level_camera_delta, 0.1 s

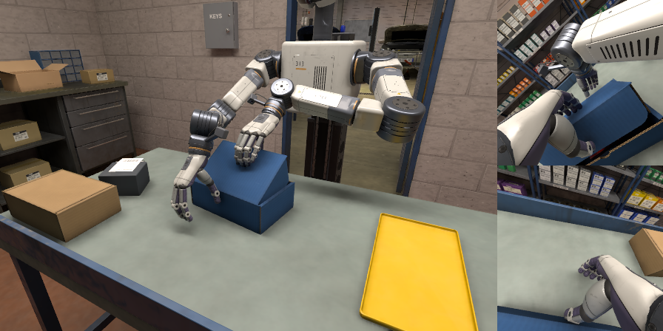R -125 396 643, 32 94 -13, -75 17 -64, 75, tips 15 2 125, 21 92 126, 4 92 125, -12 93 121, -27 91 108. L -1 311 763, -14 98 -17, 62 22 75, 67, tips 15 -5 124, 21 -87 125, 4 -87 125, -13 -87 121, -28 -90 109. Base. Camera 450, 0 40 92, 100 1 0

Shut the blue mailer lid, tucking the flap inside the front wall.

R500500499500500500501t500499500i500500500m500500500r500500500l499502499 L498511498496500504497t500498500m500500500r500500501 B500500500
